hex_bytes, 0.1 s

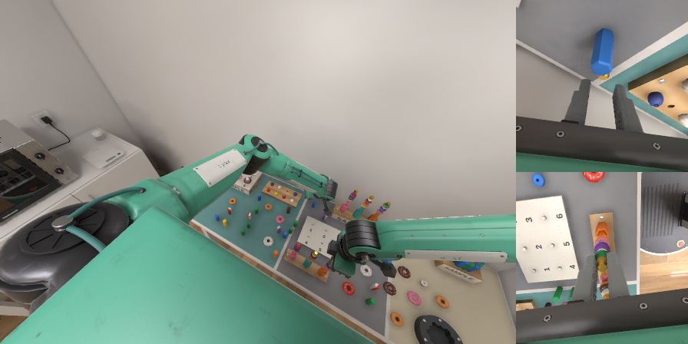R 249 619 155, 1 100 1, -44 1 -90, 13. L 276 753 511, -2 88 47, -100 1 -5, 28. Base. Camera 792, 0 75 67, 100 0 0

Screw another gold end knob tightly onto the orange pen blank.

7FD7F680C7FE80094FECE800800800800800800BF1800800800
